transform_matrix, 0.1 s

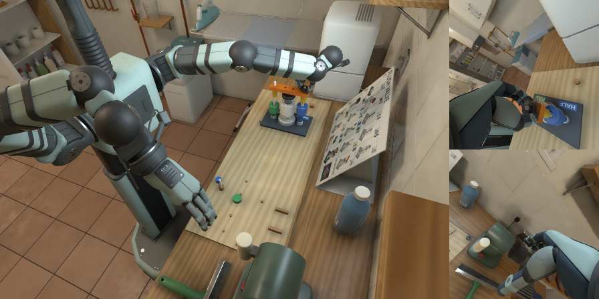R 538 -188 418, 0 0 -100, 100 0 0, 81, tips 13 -10 103, 18 89 104, 3 90 105, -11 90 102. L 477 506 208, 1 -1 -100, 92 -38 1, 22, tips 13 -22 104, 20 -57 105, 5 -57 105, -8 -34 54. Base. Camera 786 -354 883, -44 50 -75, 81 57 -9
right matrix: 0.000 1.000 -0.002 0.538 1.000 0.000 -0.001 -0.188 -0.001 -0.002 -1.000 0.418; gripper: 0.081; thumb: 0.013 -0.010 0.103; index: 0.018 0.089 0.104; middle: 0.003 0.090 0.105; ring: -0.011 0.090 0.102
left matrix: 0.381 0.925 0.005 0.477 0.925 -0.381 -0.006 0.506 -0.004 0.007 -1.000 0.208; gripper: 0.022; thumb: 0.013 -0.022 0.104; index: 0.020 -0.057 0.105; middle: 0.005 -0.057 0.105; ring: -0.008 -0.034 0.054
base: 0.000 0.000 0.000

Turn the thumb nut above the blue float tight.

right matrix: 0.000 1.000 -0.001 0.538 1.000 0.000 -0.002 -0.189 -0.002 -0.001 -1.000 0.418
left matrix: 0.742 0.670 -0.002 0.476 0.670 -0.742 -0.006 0.506 -0.006 0.003 -1.000 0.209; gripper: 0.006; thumb: 0.015 -0.047 0.095; index: 0.019 -0.046 0.101; middle: 0.004 -0.045 0.100; ring: -0.008 -0.034 0.052
